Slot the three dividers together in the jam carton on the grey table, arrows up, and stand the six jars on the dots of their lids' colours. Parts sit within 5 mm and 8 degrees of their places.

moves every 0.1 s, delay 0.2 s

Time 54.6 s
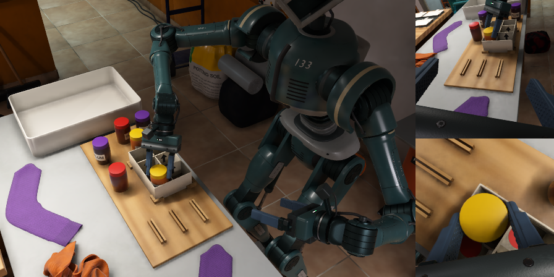C540 R466730470490587452402500522053e467666570 L538691407426530560567541562110e627713416

hold
hold
hold
R500500500500500500511
hold
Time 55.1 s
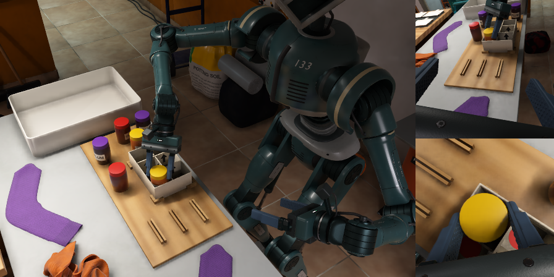C540 R467730470490587452402500522053e467666570 L538691407426530560567541562110e627713416

hold
hold
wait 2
R500489500500501500504
R500477500
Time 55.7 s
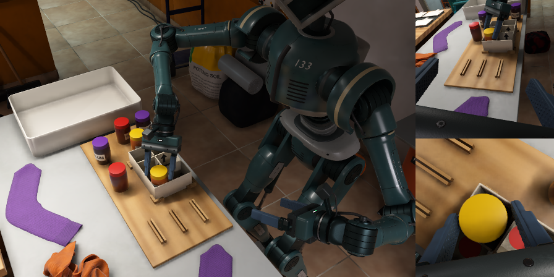C540 R467730470490587452402500522064e467666570 L538691407426530560567541562110e627713416

R496465501500503500500
R490462501500505500500
R475472503500505500500
R461487504500505500500
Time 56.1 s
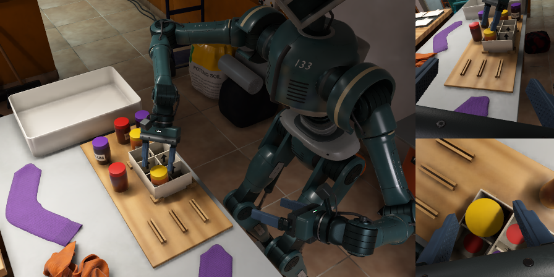C540 R464717470487587452403500526068e467661571 L538691407426530560567541562110e627713416

R454496505500505500500
R453499505500505500500e500499500
R455505505500505500500e500501498
R459510504500505500500e500503496
